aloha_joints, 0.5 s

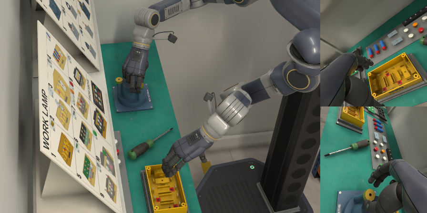R joints 64 57 -87 102 72 -65 -24, 460 -166 887, 0 0 -100, 56 83 0, 34, tips 13 20 125, 24 70 125, 7 69 126, -10 41 65, -22 40 59. L joints -49 39 76 125 -18 -100 -44, 426 246 939, 0 0 -100, -100 0 0, 96, tips 15 12 123, 21 -106 124, 4 -106 125, -13 -107 122, -28 -104 102. Torso joints 581. Base. Camera 793 1168 2146, -21 -68 -70, -96 27 3
[-0.856, 0.687, 1.331, 2.180, -0.311, -1.745, -0.764, 1.00, 0.015, 0.012, 0.123, 0.021, -0.106, 0.124, 0.004, -0.106, 0.125, -0.013, -0.107, 0.122, -0.028, -0.104, 0.102, 1.119, 1.003, -1.515, 1.779, 1.262, -1.129, -0.416, 0.36, 0.013, 0.020, 0.125, 0.024, 0.070, 0.125, 0.007, 0.069, 0.126, -0.010, 0.041, 0.065, -0.022, 0.040, 0.059, 0.581, 0.000, 0.000, 0.000]

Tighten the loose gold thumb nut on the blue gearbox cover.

[-0.855, 0.688, 1.331, 2.177, -0.311, -1.744, -0.764, 1.00, 0.015, 0.012, 0.123, 0.021, -0.106, 0.124, 0.004, -0.106, 0.125, -0.013, -0.107, 0.122, -0.028, -0.104, 0.102, 1.071, 0.992, -1.518, 1.792, 1.219, -1.123, -0.349, 0.27, 0.016, 0.028, 0.124, 0.024, 0.070, 0.125, 0.007, 0.069, 0.125, -0.010, 0.040, 0.066, -0.021, 0.039, 0.060, 0.581, 0.000, 0.000, 0.001]
